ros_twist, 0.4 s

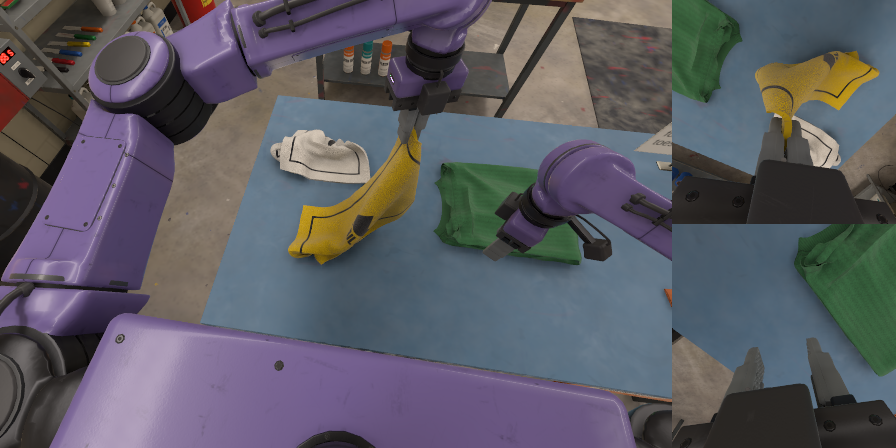R 378 -264 1025, 0 0 -100, 85 -53 0, 47. L 487 -57 1168, 0 0 -100, -35 94 0, 7. Base. Head 9 63. Camera 113 9 1536, 45 7 -89, 15 -99 0

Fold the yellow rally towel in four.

right_twist: {linear: {x: 0.000, y: 0.000, z: 0.000}, angular: {x: 0.00, y: 0.00, z: 0.00}}
right_gripper: {position: 0.047}
left_twist: {linear: {x: 0.000, y: 0.000, z: 0.000}, angular: {x: 0.00, y: 0.00, z: 0.00}}
left_gripper: {position: 0.006}
cmd_vel: {linear: {x: 0.000, y: 0.000}, angular: {z: 0.000}}
head: {pan: 0.00, tilt: 0.00}
